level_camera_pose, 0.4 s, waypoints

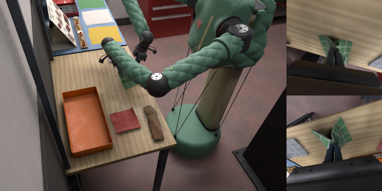R 6 1046 1288, -27 96 -9, 30 0 -95, 4. L -96 1074 1255, 33 94 -7, -26 16 95, 4. Base. Camera 2011, 4 72 70, 100 -5 0
R502761572473596491530500405004 L476769564533594493474516595004 B500500500

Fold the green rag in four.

R501757574474596492530500405000 L475762565526597497472510595000
